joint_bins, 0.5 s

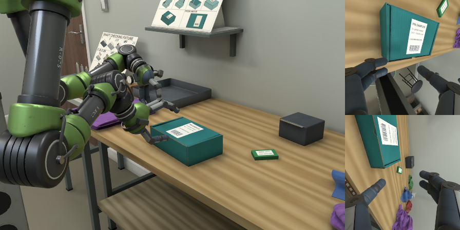R joints -41 -36 138 -18 -81 41, 376 -124 175, 93 -1 -38, 38 0 93, 72, tips 0 -45 145, 12 44 147, -12 44 147. L joints 9 3 104 74 -103 102, 473 103 152, 1 -52 -85, -2 -85 52, 59, tips 0 39 138, 12 -38 139, -12 -38 139. Torso joints 676. Base. Camera -178 -958 575, 53 77 -35, 82 -58 -4

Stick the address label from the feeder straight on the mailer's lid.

128 128 128 128 128 128 146 128 128 128 128 128 128 128 128 128 151 131 126 141 109 127 147 128 131 132 128 125 132 128 125 132 128 128 128 128
